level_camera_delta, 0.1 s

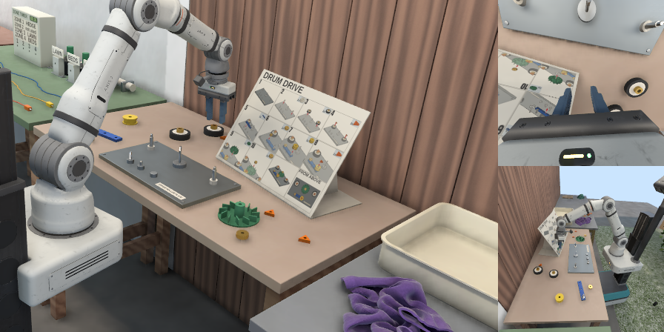R -43 579 1709, 5 100 8, -87 1 50, 36. Camera 706, 4 39 92, 99 -11 0

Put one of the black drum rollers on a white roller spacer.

R497498559503500498500
